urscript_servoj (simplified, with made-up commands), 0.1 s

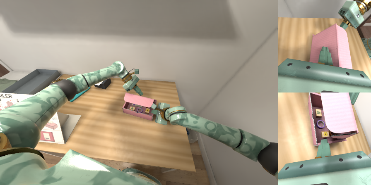R joints 61 26 -87 104 48 -58 3, 472 32 94, 42 52 -75, 86 4 50, 0. L joints 68 37 -69 69 136 -85 -53, 545 142 157, -10 -70 -71, -99 14 0, 0. Torso joints 339. Base. Head 18 47. Camera 143 24 615, 65 21 -73, 31 -95 0
right: servoj([1.0670, 0.4477, -1.5113, 1.8081, 0.8401, -1.0143, 0.0437])
right: rq_move(255)
left: servoj([1.1936, 0.6383, -1.2033, 1.2119, 2.3789, -1.4756, -0.9292])
left: rq_move(255)
set_torso([0.339])
set_base([0.000, 0.000, 0.0000])
set_head([0.3108, 0.8179])

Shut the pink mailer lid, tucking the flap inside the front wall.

right: servoj([1.1143, 0.4056, -1.4895, 1.9117, 0.9472, -1.1886, 0.1672])
left: servoj([1.1792, 0.6453, -1.2025, 1.2261, 2.3698, -1.4633, -0.9351])
set_base([0.000, 0.000, 0.0003])
set_head([0.3080, 0.8189])
